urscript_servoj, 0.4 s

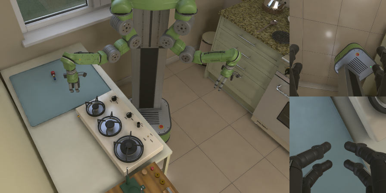R joints 56 -27 88 53 116 153 57, 298 -512 945, 0 0 -100, 100 5 1, 21, tips 19 -18 146, 18 19 147, -18 18 146, -18 -18 146. L joints 65 -32 79 67 63 -152 130, 228 515 911, 0 0 -100, 66 -75 0, 126, tips 18 74 147, 18 -74 147, -18 -74 147, -18 74 147. Torso joints 714. Base. Camera 1507 -146 2235, -66 5 -75, 4 100 3
servoj([0.9722, -0.4638, 1.5429, 0.9240, 2.0242, 2.6720, 1.0008]) # right
rq_move(212) # right
set_thumb([0.019, -0.018, 0.146]) # right
set_index([0.018, 0.019, 0.147]) # right
set_middle([-0.018, 0.018, 0.146]) # right
set_ring([-0.018, -0.018, 0.146]) # right
servoj([1.1351, -0.5640, 1.3832, 1.1775, 1.1065, -2.6558, 2.2722]) # left
rq_move(0) # left
set_thumb([0.018, 0.074, 0.147]) # left
set_index([0.018, -0.074, 0.147]) # left
set_middle([-0.018, -0.074, 0.147]) # left
set_ring([-0.018, 0.074, 0.147]) # left
set_torso([0.714])
set_base([0.000, 0.000, 0.0000])

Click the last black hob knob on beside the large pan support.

servoj([1.2351, -0.5191, 1.4595, 1.0289, 2.0853, 2.5941, 0.9502]) # right
set_thumb([0.019, -0.019, 0.146]) # right
